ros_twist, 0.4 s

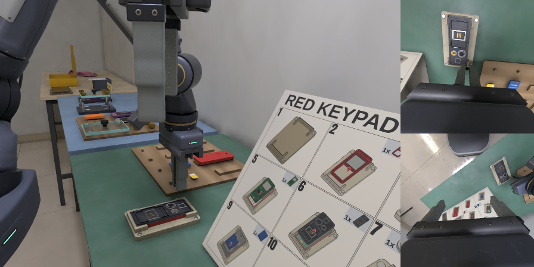R 444 -43 287, 0 0 -100, 0 100 0, 110. L 445 198 60, 0 0 -100, -48 88 0, 9. Base. Camera 481 -317 336, 1 95 -31, 100 0 3

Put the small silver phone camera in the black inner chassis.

right_twist: {linear: {x: 0.000, y: 0.000, z: 0.000}, angular: {x: 0.00, y: 0.00, z: 0.00}}
right_gripper: {position: 0.110}
left_twist: {linear: {x: 0.015, y: -0.050, z: -0.037}, angular: {x: 0.01, y: -0.02, z: -0.02}}
left_gripper: {position: 0.008}
cmd_vel: {linear: {x: 0.000, y: 0.000}, angular: {z: 0.000}}
